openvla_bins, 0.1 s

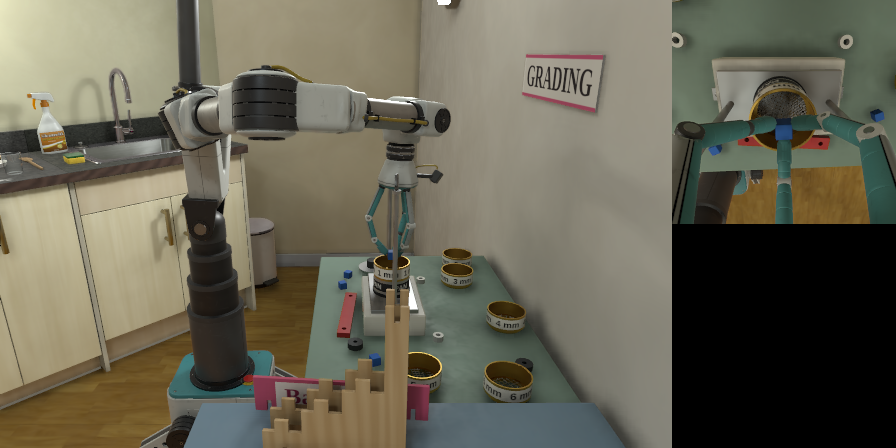R 124 59 1093, -5 96 27, -52 21 -83, 17, tips 0 -16 199, 13 7 199, -12 7 198. Base. Camera 569, -2 -95 -33

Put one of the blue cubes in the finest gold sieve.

128 128 128 128 128 128 3 128 128 128 128 128 128 128 128 128 128 128 128
